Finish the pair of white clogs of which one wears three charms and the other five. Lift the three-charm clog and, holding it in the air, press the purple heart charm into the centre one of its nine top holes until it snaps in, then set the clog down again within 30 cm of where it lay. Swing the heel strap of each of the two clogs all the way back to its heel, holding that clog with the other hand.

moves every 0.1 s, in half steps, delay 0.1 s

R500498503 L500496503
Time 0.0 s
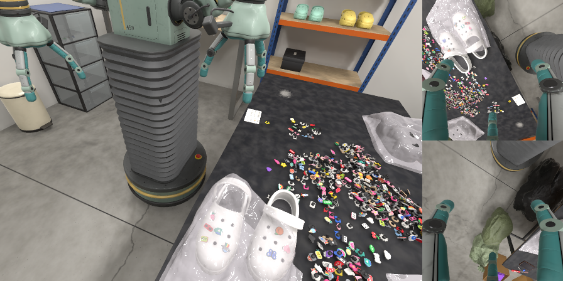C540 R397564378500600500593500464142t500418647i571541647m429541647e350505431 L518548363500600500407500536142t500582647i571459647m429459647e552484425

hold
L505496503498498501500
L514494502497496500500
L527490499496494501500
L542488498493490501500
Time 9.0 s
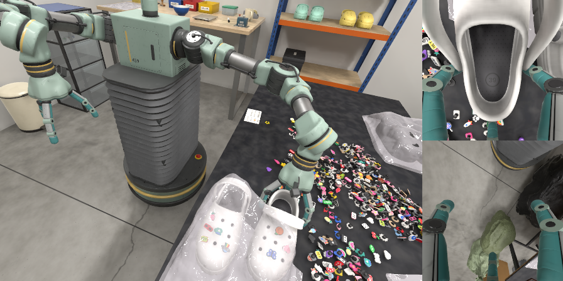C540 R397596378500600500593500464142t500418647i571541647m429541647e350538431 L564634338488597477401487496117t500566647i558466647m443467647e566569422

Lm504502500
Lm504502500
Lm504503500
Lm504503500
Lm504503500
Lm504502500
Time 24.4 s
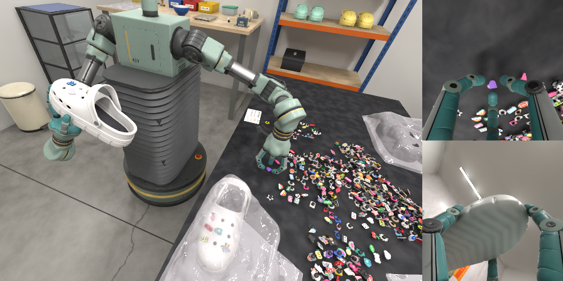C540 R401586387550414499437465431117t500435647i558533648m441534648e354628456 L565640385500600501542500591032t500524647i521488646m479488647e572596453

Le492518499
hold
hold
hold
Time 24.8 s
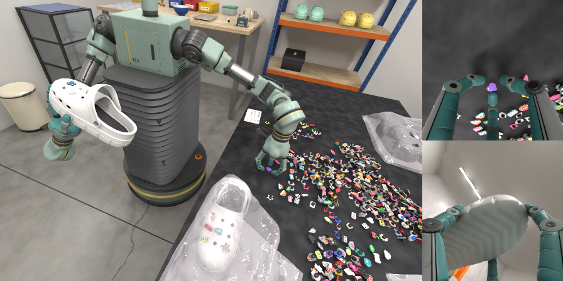C540 R401586387550413499437465431117t500435647i558533648m441534648e354628456 L565642385500600500542500591032t500524647i521488646m479488647e570599453

L498496501t500495500i497502500m504502500
L499494498i496502500
Lt500495500m505502500
Lt500495500i496502500m505502500
Lt500495500i496502500m504502500
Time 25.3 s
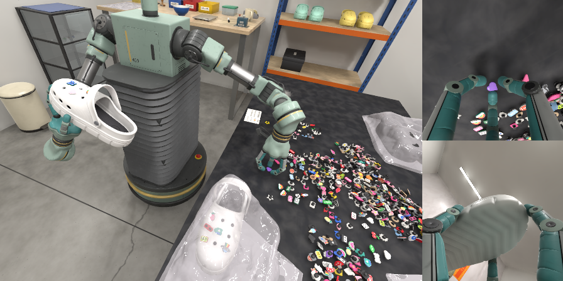C540 R401586387550414499437465431117t500435647i558533648m441534648e354628456 L565642385500600500542500591024t500519647i518490647m483490647e570599453

Rt499533498i461477496m543473495 Lt500495500i496503500m504503500
Lt500495500i496503500m505503500
Lt500495500i496503500
Lt500499499i499501499m501501499
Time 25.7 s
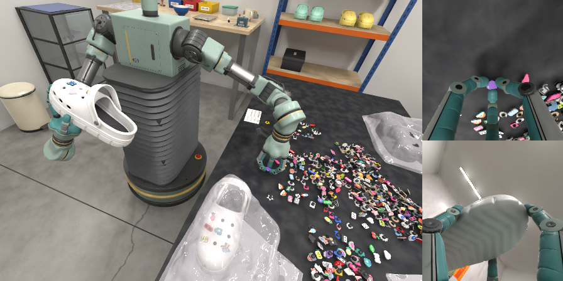C540 R401586387550413499437465431117t500435647i558533648m441534648e354628456 L565642384500600500542500591014t500514647i514492647m487492647e570599453

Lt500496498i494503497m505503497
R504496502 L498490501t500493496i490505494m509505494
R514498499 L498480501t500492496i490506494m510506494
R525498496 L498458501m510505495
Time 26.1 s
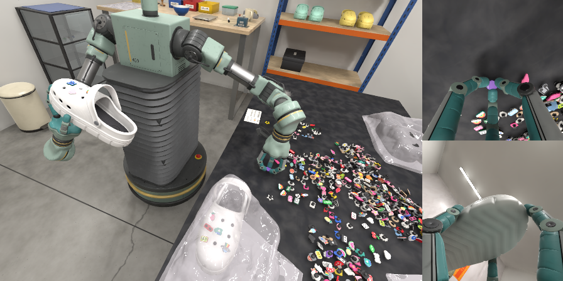C540 R401586387550414499437465431117t500435647i558533648m441534648e354628456 L565641384500600500542500591012t500513647i513492646m488493646e571598453

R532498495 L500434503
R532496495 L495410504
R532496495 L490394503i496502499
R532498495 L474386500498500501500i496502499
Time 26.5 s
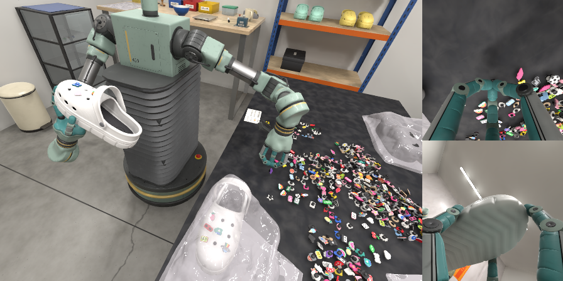C540 R406586386550413499437465431117t500435647i558533648m441534648e357628454 L565633384500600500542500591000t500508644i507496643m494496644e573591452

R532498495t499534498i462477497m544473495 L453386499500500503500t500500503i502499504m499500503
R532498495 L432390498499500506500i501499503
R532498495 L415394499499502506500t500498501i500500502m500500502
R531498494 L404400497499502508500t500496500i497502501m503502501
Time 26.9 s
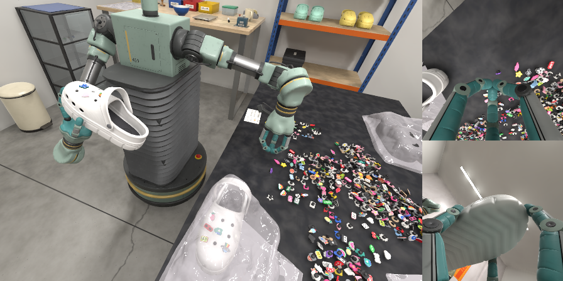C540 R411586385550413499437465431117t500435648i558533648m441534648e361628453 L559615384499600499542501591002t500508647i509495646m493496646e576578449

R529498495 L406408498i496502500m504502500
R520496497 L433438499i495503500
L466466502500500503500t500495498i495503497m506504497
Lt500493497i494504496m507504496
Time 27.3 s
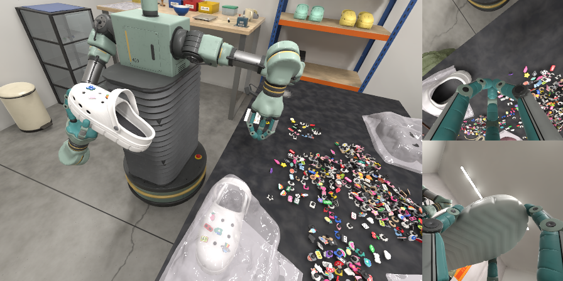C540 R416586384550413499437465431117t500435648i558533648m441534648e364628451 L544600383495600499543503590000t500507648i507496648m493496648e575569442

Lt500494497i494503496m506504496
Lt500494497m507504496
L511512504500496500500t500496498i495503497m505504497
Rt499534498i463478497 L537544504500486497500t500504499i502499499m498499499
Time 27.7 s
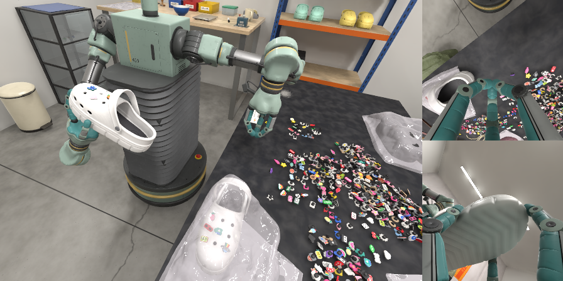C540 R417586384550414499437465431117t500435648i558533648m441534648e364628451 L543599383494600499543504590000t500506648i507496647m494496648e575568441

L563576506501476494500t500513499i510494499m489494499
R500498503 L580596508502470493500t500515499i514492499m486492499
L583602508502470493500t500514500i512493500
L580602508501470494500
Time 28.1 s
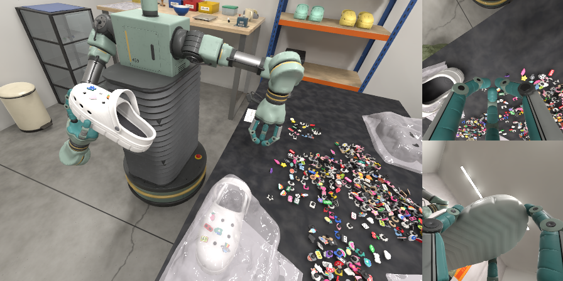C540 R417586384550414499437465431117t500435648i558533648m441534648e364628451 L551609383497600499533502594016t500517647i513492646m487492646e576573446

L566598506501476494500t500503500
L543588507500484497500
L524568504500492497500
L508540504
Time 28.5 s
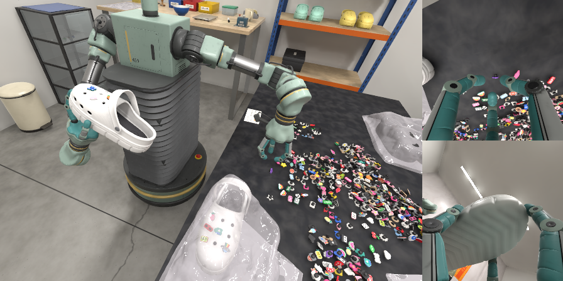C540 R417587384550414499437465431117t500435648i558533648m441534648e365628451 L563626384499600500519500598032t500524647i520488646m480488647e576582452

hold
hold
hold
hold
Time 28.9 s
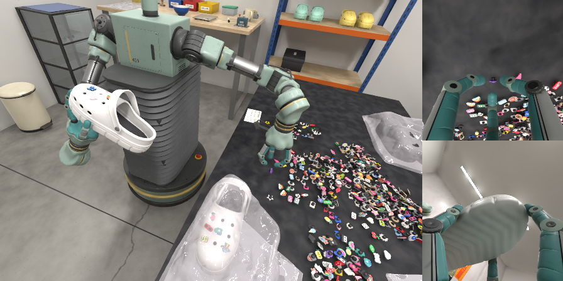C540 R417587384550413499437465431117t500435648i558533648m441534648e365628451 L564632384500600500517500598032t500524647i521488646m480488647e575585453

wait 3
Rt499534498i464479497m544472494
hold
hold
L501510502500494500500
Rt499534498 L506526501500490500500
Rt499534498 L506536501
Rt499534498 L503534500e493526501
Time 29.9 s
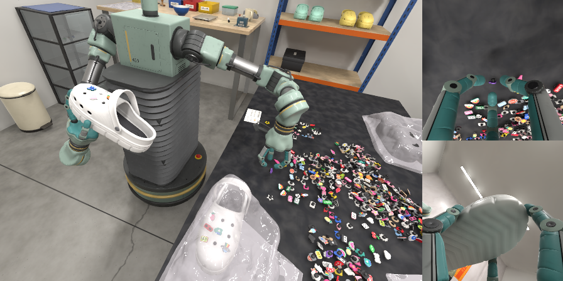C540 R417587384550413499437465431117t500435648i558533648m441534648e365628451 L564635384500600500514500599032t500524647i521488646m480488647e575586453

Rt499534498 L498522504
Rt499534498 L493512508
Rt499534498i464480497 L492502509
Rt499534498 L492498509
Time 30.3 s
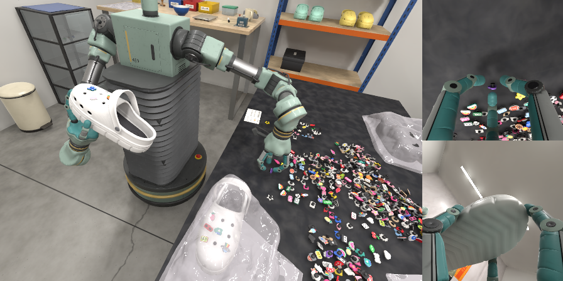C540 R417587384550413499437465431117t500435648i558533648m441534648e365628451 L564639384500600500513500599032t500524647i521488646m480488647e574589453

Rt499534498 L492496509
Rt499534498 L492496509
Rt499534498m545471494 L492496509
Rt499534498 L492496509
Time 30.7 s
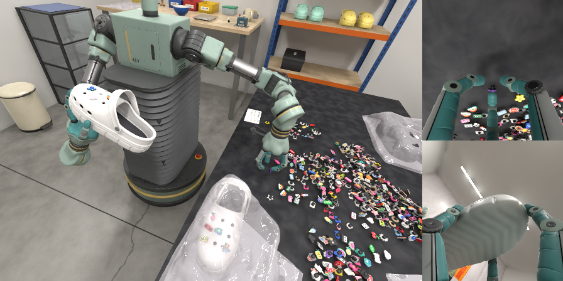C540 R417587384550413499437465431117t500435648i558533648m441534648e365628451 L563639385500600500513500599032t500524647i521488646m480488647e574589454

Rt499534498 L492496509
Rt499534498 L491496507
Rt499534498i465480498 L491496507
Rt499534498 L491496507
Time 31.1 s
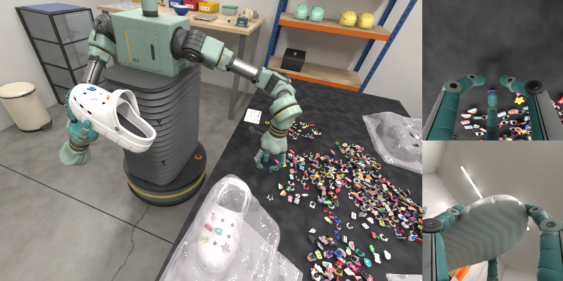C540 R417587384550414499437465431117t500435648i558533648m441534648e365628451 L562639386500600500513500599032t500524647i521488646m480488647e574589455

Rt499534498 L493490508
Rt499534498 L497482505
Rt499535498 L504472499
Rt499535498 L514464492
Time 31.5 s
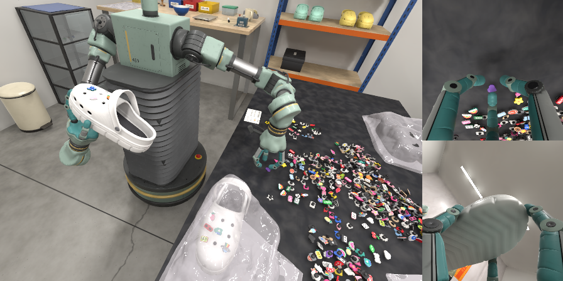C540 R417587384550414499437465431117t500435648i558533648m441534648e365628451 L561637387500600500513500599032t500524647i521488646m480488647e575589455

Rt499535498 L525460483
Rt499535498 L528460478
Rt499535498 L522472483
Rt499535498
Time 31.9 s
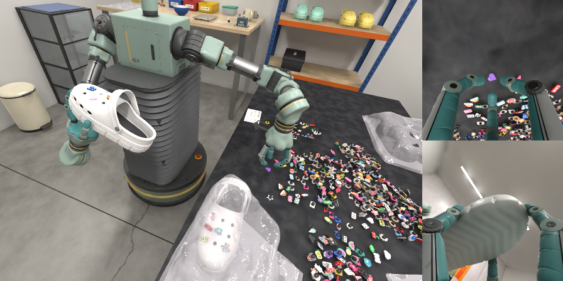C540 R417587384550413499437465431117t500435648i558533648m441534648e365628451 L565632384500600500513500599032t500524647i521488646m480488647e575585453

Rt499535498 L504492499
Rt499535498i466480498
Rt499535498
Rt499535498
Rt499535498
Rt499535498
Rt499535498 L495506504500494500500
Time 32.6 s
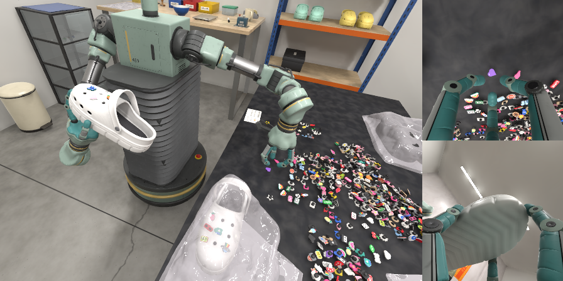C540 R417587384550413499437465431117t500435648i558533648m441534648e365628451 L566631383500600500513500599032t500524647i521488646m480488647e575584452

Rt499535498 L494524505500486500500
Rt499535498 L492540506500480500500
Rt499535498 L495544507499482498500
Rt499535498 L494538505
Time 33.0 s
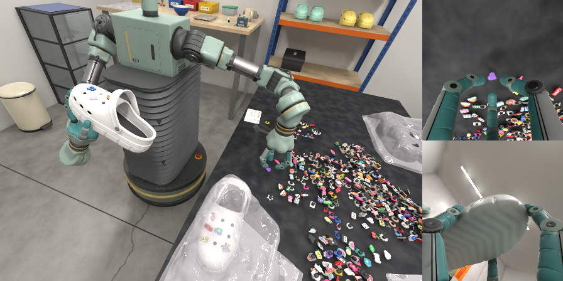C540 R417587384550413499437465431117t500435648i558533648m441534648e365628451 L565635384500600501506499600032t500524647i521488646m480488647e575585452

Rt499535498 L495530504
Rt499535498i466481498 L497524502498498501500
Rt499535498 L500518503
Rt499535498 L500512503
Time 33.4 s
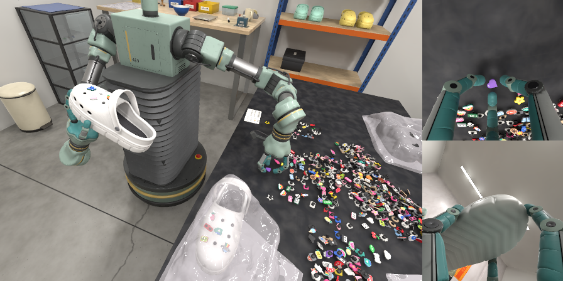C540 R417587384550413499437465431117t500435648i558533648m441534648e365628451 L564641384500600500502500600032t500524647i521488646m480488647e575588453

Rt499535498
Rt499535497
Rt499535497
Rt499535497
Rt499535497i467481498 Lm499500500
Rt499535497
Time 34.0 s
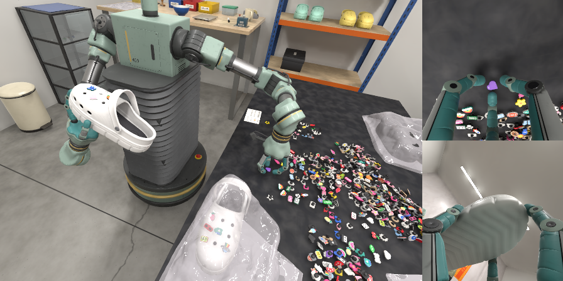C540 R417587384550413499437465431117t500436648i558533648m441534648e365628451 L564642384500600500502500600032t500524646i521488646m479488646e574589454

Rt499535497m546470493
Rt499535497 Lt500496500i497502500m503502500
Rt499535497 L500496503
Rt499535497 L500492503t500495500i496502500
Rt499535497 Lt500495500i496502500m504502500
Rt499535497 Lt500495500i496502500m504502500
Rt499535497 Lt500495500i496502500m504502500
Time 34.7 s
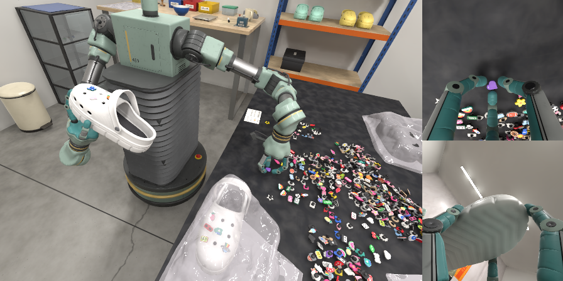C540 R417587383550414499437465431117t500436648i558533648m441534648e365628451 L565642384500600500502500600024t500519646i517490646m483490646e574589454

Rt499535497 Lt500495500i496503500m504502500
Rt498535497 Lt500495500i496503500m504503500
R500496503500500500500t498535497 Lt500495500i496503500
Rt498535497 Lt500499499i498501499m501501499
